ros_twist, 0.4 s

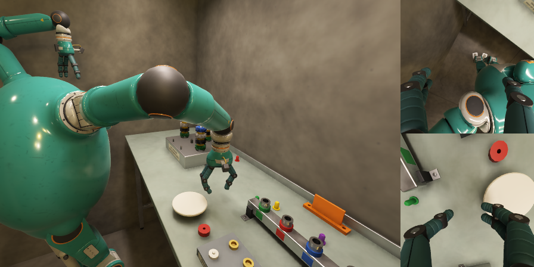R 261 -531 85, 1 0 -100, -72 70 -1, 50, tips 0 -34 145, 12 33 146, -12 34 146. L 189 266 427, 0 0 -100, 0 -100 0, 126, tips 0 75 145, 12 -74 147, -12 -74 147. Base. Camera -273 -797 489, 79 52 -33, 56 -83 3

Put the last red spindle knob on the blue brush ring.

right_twist: {linear: {x: 0.000, y: 0.000, z: 0.000}, angular: {x: 0.00, y: 0.00, z: 0.00}}
right_gripper: {position: 0.051}
right_thumb: {thumb_x: 0.000, thumb_y: 0.000, thumb_z: 0.000}
right_index: {index_x: 0.000, index_y: 0.000, index_z: 0.000}
right_middle: {middle_x: 0.000, middle_y: 0.000, middle_z: 0.000}
left_twist: {linear: {x: 0.000, y: 0.000, z: 0.000}, angular: {x: 0.00, y: 0.00, z: 0.00}}
left_gripper: {position: 0.126}
left_thumb: {thumb_x: 0.000, thumb_y: 0.000, thumb_z: 0.000}
left_index: {index_x: 0.000, index_y: 0.000, index_z: 0.000}
left_middle: {middle_x: 0.000, middle_y: 0.000, middle_z: 0.000}
cmd_vel: {linear: {x: 0.017, y: 0.046}, angular: {z: -0.478}}
